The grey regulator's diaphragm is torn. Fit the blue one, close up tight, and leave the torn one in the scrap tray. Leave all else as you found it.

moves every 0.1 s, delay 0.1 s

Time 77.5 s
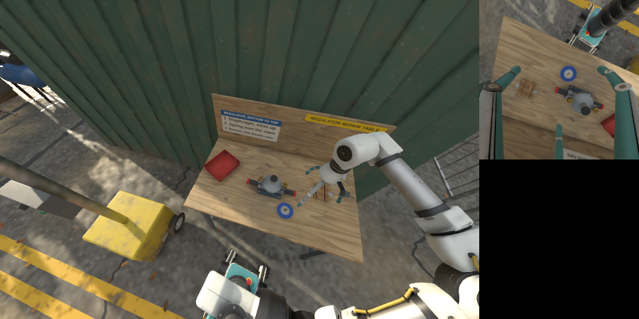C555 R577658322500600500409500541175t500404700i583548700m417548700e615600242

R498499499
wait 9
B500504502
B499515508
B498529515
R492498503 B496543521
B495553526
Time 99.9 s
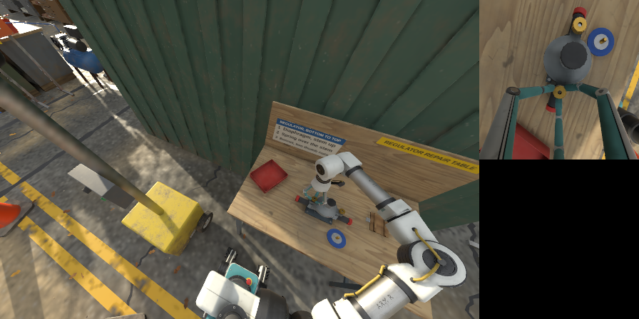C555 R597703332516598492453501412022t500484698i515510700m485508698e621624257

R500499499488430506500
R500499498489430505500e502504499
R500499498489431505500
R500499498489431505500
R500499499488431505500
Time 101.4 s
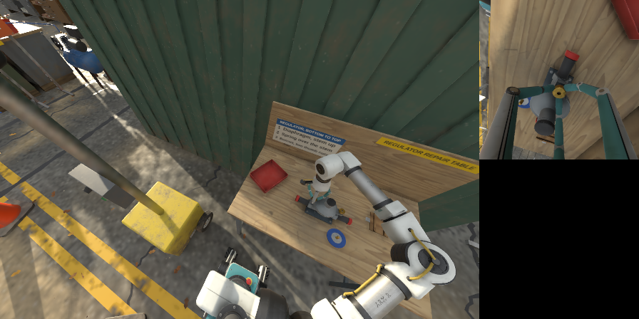C555 R597703332516598491546500589021t500483698i515509698m485508699e623630258

R499499500494471501500
hold
hold
hold
hold
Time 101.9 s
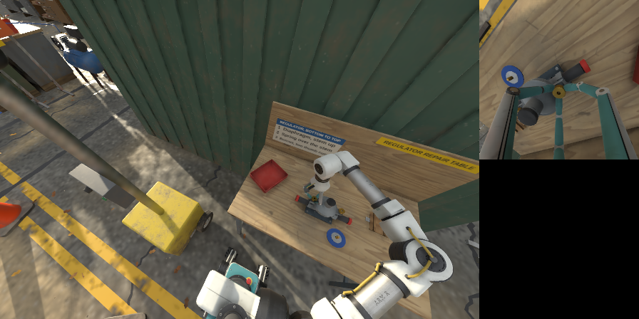C555 R597704333518598491504509600021t500483699i515508698m485508699e622631259

R499499500500502498500t500510497i488493497m514494495
R499499500500506497500t500501500i500500501m500500501
R498499500502516495500t500499500i501500500m499501500
R498499500504529494500t500499500i501501500m499501500
R498499500508545492500t500498499i500501499m498501499
R498499500511557491500t500498500i500502500m498501500e497495502
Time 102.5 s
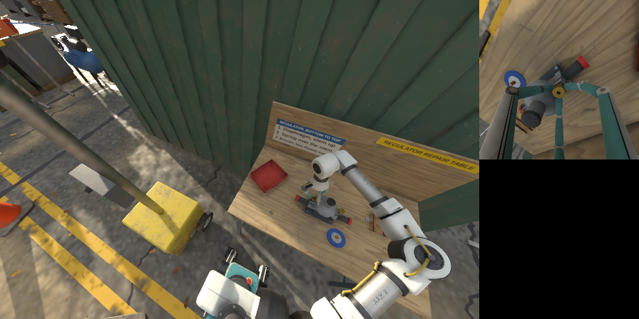C555 R597704333520597490522506597026t500481699i518509699m484510700e621630260

R498499500514564491500t500495500i503503500m495503500
R498499499515566492500i504503501
R498498499515567492500i503502501
R499499499515567492500e500498499
R499499499515567492500m499500500
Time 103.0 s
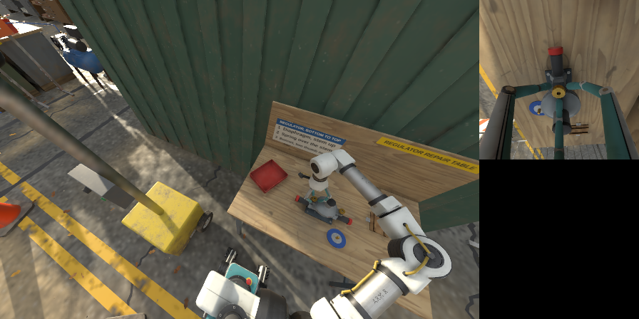C555 R597703332522597488591484538037t500475699i522513699m479513700e620628261

R498499499516567492500
R498499499516567492500e500495497
R498499500516567492500
R499498500515567491500
R498498500515567492500
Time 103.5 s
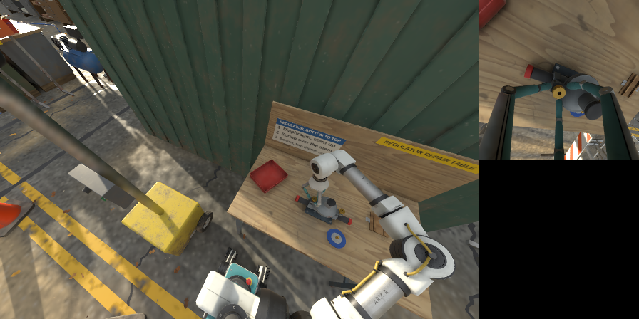C555 R597703332522597489574476437038t500475699i522513699m478513700e619625260

R499499499515567492500
R499499499516567492500
R499499499516568492500e499494498
R498498500515568492500
R498498500515567492500
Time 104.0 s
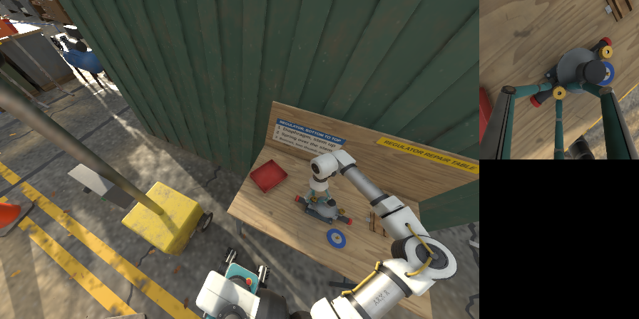C555 R597703332522597489470496405038t500475699i522513699m478513700e619623260

R498499500515567492500
R499499499515567492500
R499498499515567492500
R498498499515567492500e497494501
R498499500515567492500
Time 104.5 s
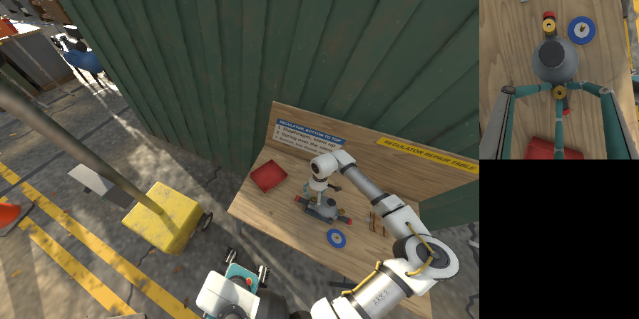C555 R597703332522597489407518469038t500475699i522513699m478513700e618622260

R499499499516568492500
R500499499515566493500
R500499499514558496500
R499498499511546498500
R499498499507528499500
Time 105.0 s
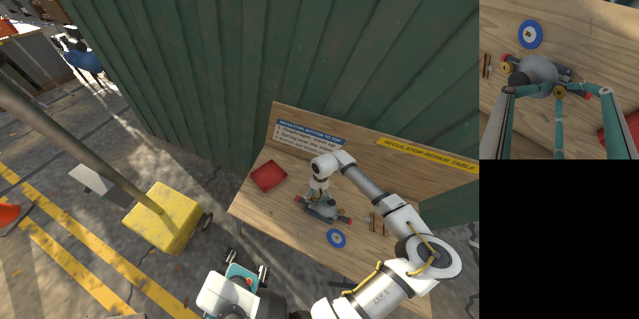C555 R597703332521597489428523566038t500475699i522513699m478513700e618620259

R499498499503513499500
R498499500
hold
hold
R499499499500499501500t500502500i498499500m503499500
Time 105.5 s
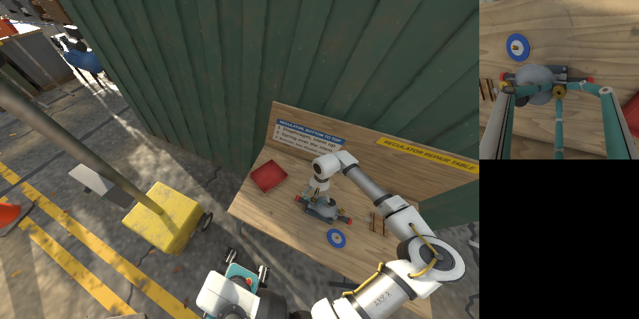C555 R597703332520598490447519583038t500475699i522513699m478513700e618619259

Rt500504500i496498500m505498500
R499499499500498501500i496498500m505497500
R499498500500495501500t500504500i496498500m504497500
R499498500499489502500t500504500i496497500m503498500e501501499
R499498499497479503500t500500501i500499500m501500500
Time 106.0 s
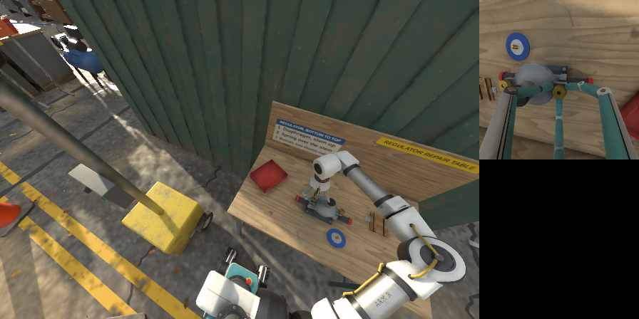C555 R597703332518598490444518581028t500479699i518511699m483510700e619620258

R499499499494462504500t500504499i493496498m507496498
R499499499491446506500t500511496i485491494m515491494
R499499499490436507500t500510496m515492494
R499498499489432507500t500510496i485489494m518493493e504507498
R499498499489431506500t500510496i484487493m519493493
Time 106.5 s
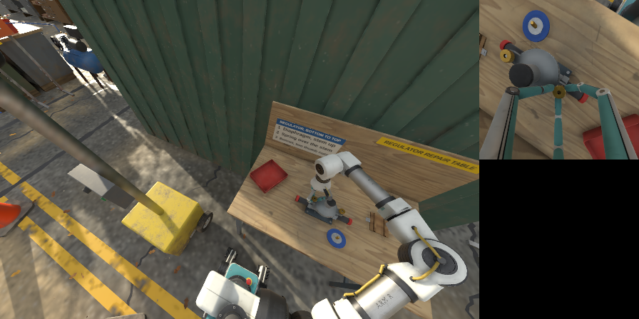C555 R597703332516598492407518532023t500483698i515511699m484507699e620622257

R499498499488430505500t500510497
R499498499488430505500t500512496i482486492m522492492
R499498499488431505500t500511497i484486493m521493493e502507501
R499499499489431506500t500513496i481485491m523491491
R499498498489431506500t500515495i478484490m526490490
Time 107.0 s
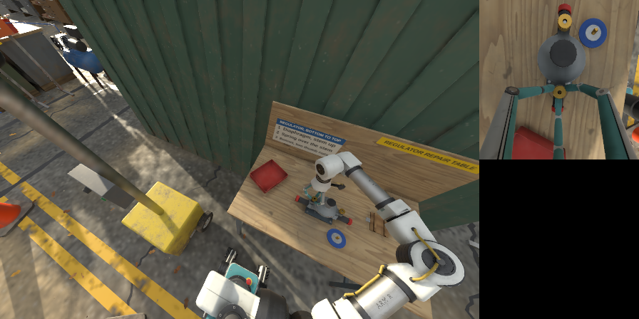C555 R597703332516598492428506431022t500483698i515510699m484507699e621624257

R500498499488430506500t500516495i476484489m527489490e502504499
R500499499488430505500
R500499499488431505500t500515495i477484489m528490489
R500499499489431505500
R500499499489431505500
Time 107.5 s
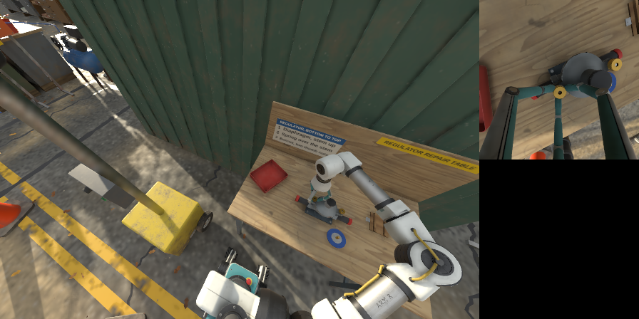C555 R597703332516598492526488404021t500484697i515510699m484507699e622627257

R500498499489430505500e501505501
R500499499488430505500
R500499500488431505500
R500499500488431505500e500502501
R500499500488431505500
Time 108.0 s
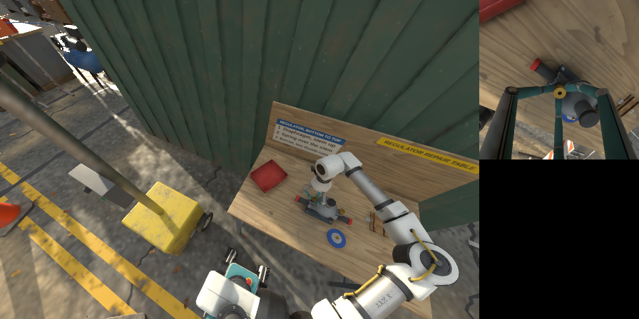C555 R597703332516598492596483480021t500484697i515510699m485507699e623629257

R500499500488430505500
R500499500488430505500
R499499500488431505500
R499499500488433505500e499503503
R499499500489441503500
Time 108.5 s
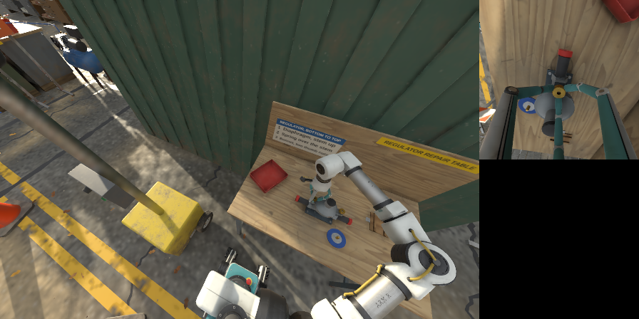C555 R597703332516598492555498583021t500483698i514509698m485507699e623631258

R499499499490453502500t500514496i482486492m526492490
R499499499494471500500t500516495i479485491m528490488
Rt500513496i482487493m524492490
Rt500511497i484489495m520493492
R499499499499499500500t500514496i482488493m523491491
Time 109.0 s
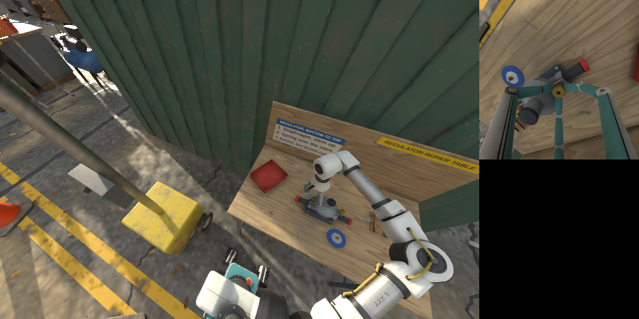C555 R597703332518598491505508600022t500482698i515509697m486508699e622631258

R499499499499500500500t500516495i479487492m525489489
Rt500517494i478486491m526489488
Rt500513496i483489494m520491492
R498499499500502498500t500504499i494496499m507497498
R498499499500506497500t500499500i501500500m499500500
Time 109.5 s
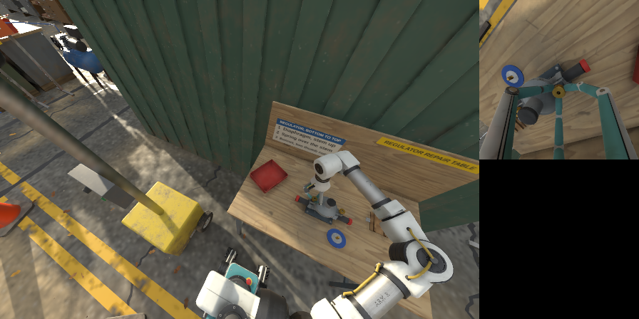C555 R597703332518598491504509600022t500482698i515509697m486508699e622631258

R498499499502517496500t500499500i501501500m499501500
R498499500504529494500t500498500i501501500m499501500
R498499500508545493500t500498500i501501500m499501500e496495504
R498499500511556491500t500496500i502502500m497501500
R498499500514564491500t500498500
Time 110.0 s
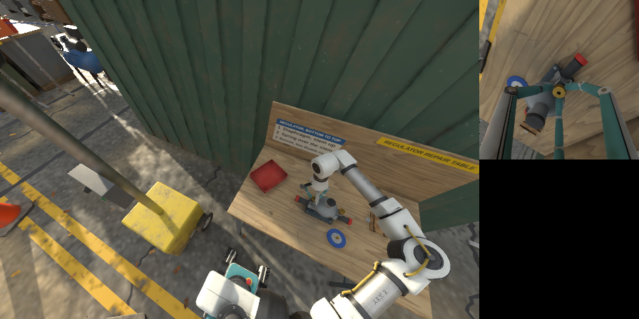C555 R597703332521597489536503593028t500479698i518510698m483510700e621630260

R498499499515566491500t500498500m496502499
R499499500516567492500t500498501i501501501m497502500
R499498499516567492500i502501501e500498499
R499498499516567492500
R498498499515567492500t500499500m499501500
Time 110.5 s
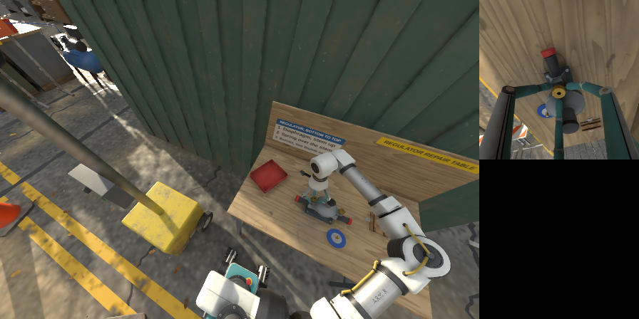C555 R597703332522597488596480517037t500475699i521512699m478512699e620628261

R498499500515567492500
R499499500515567492500e499497500
R499499499516567492500
R498498499516567492500
R498499499516567492500
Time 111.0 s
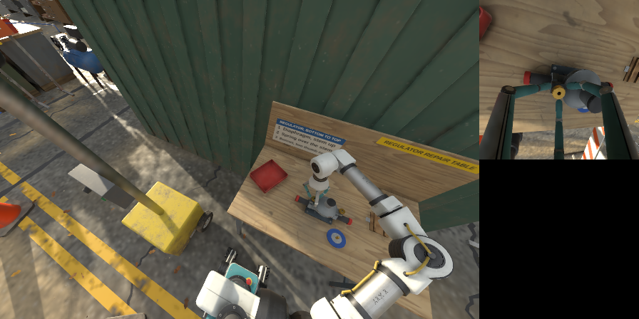C555 R597703332522597488559478423038t500474699i522512699m477513699e620627260

R499499500515568492500e498496501
R499499500515568492500
R498498500515567492500
R498499499515567492500
R498499499515567492500e498496501
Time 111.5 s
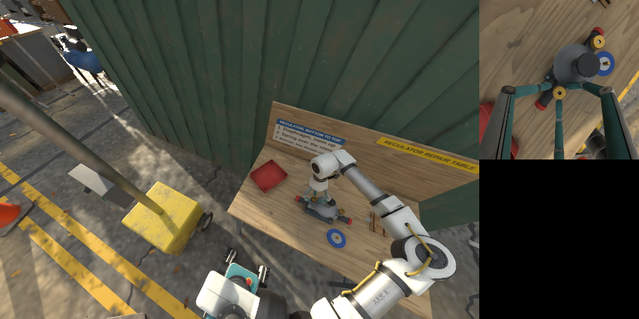C555 R597703332522597489460499408038t500474699i522512699m477513699e619625260

R499499499515567492500
R498498500515567491500
R499498499515567491500
R499499500515567492500e498495500
R499499499516567493500
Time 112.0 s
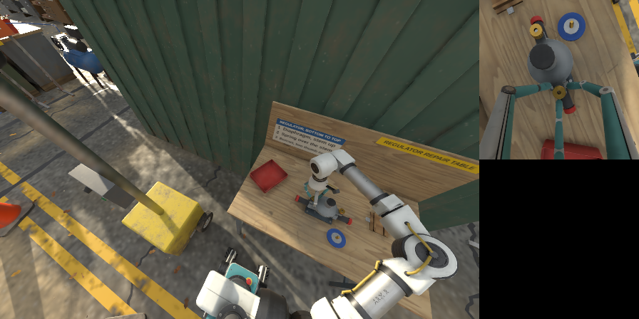C555 R597703332523597489403521489038t500474699i522512699m477513699e618623261

R499498499516566494500
R499498499514558496500
R499499499511546497500
R499499499507528499500
R499499500503513499500
